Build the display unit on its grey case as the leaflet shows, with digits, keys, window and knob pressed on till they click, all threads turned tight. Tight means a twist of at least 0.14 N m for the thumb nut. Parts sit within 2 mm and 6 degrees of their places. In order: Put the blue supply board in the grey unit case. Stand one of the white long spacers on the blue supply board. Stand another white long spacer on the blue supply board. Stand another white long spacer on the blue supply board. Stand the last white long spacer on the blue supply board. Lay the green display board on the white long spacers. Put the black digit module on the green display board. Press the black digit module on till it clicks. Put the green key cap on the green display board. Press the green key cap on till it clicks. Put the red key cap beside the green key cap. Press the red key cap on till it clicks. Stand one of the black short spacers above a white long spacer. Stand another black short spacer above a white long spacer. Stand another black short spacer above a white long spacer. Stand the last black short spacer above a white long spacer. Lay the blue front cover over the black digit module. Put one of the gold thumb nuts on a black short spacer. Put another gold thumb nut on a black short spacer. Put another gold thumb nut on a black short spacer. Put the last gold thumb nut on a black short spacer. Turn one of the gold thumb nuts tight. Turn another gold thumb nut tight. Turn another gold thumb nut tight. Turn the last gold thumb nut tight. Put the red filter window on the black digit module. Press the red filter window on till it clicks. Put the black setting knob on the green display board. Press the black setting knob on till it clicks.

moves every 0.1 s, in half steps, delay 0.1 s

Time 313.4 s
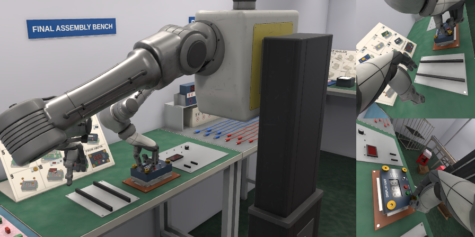C517 R470636551500600500600500499004t516536634i517565635m507547577r489543568e498549604 L417626517500600500498500400084t511499633i526399635m507399635r489457571e432553409

R502498500498616500500t501513496m500500497r500500497e563516575
R502498500498612500500t501512496i502487496m500500497r500501497
R502496500498604502500t501513496m500500497r500501497
R502498500498588502500t501512496m500500497r500501497
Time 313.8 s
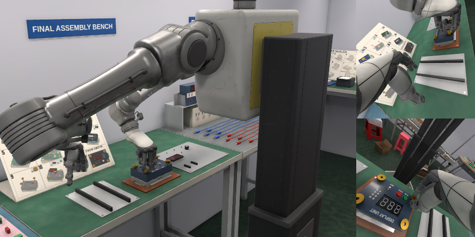C517 R471636551501600501561500421004t516536634i517565635m507547572r489544564e514553623 L417626517500600500498500400084t511499633i526399635m507399635r489457571e433553409

R502498500498566502500t500512497m500500497e550506543
R500498500498538502500t500512497m500501497r500501498
Rt500513496
R502498500500504500500t501513496m500501499r500502499
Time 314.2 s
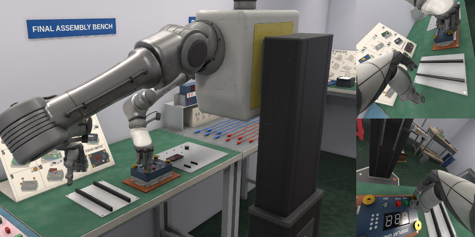C517 R470636550500600500526500403005t516535634i517565635m507548569r489545561e520554628 L417626517500600500498500400084t511499633i526399635m507399635r489457571e433553409

Rt501513496
Rt501513496
R502498500500498502500t500510497i501491497
R502498500500488502500t500503499i500497499
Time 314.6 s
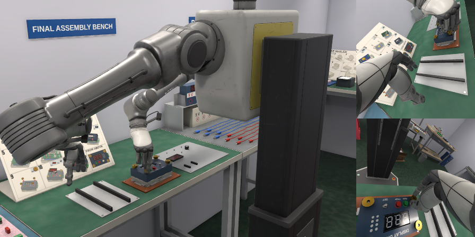C517 R470636551501600500525500403005t516536634i517565635m507548568r489547560e520553628 L417626517500600500498500400084t511499633i526399635m507399635r489457571e433553409

R502498500500472500500t500499500i500501500
R502498500500442500500
R502496500500412500500t500499500
R502496498500394500500t500499500i500500499e421484424
